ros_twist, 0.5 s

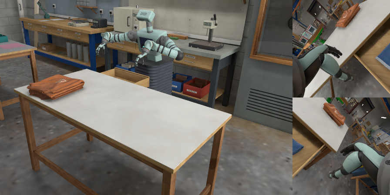R 532 -270 932, 10 0 -99, 99 0 10, 70, tips 12 -2 105, 18 81 105, 3 80 105. L 534 270 933, 10 0 -99, -99 0 -10, 70, tips 12 2 104, 18 -80 105, 4 -81 105. Base. Camera 2167 1743 1575, -70 -59 -40, -66 75 3

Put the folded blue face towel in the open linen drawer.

finished: true
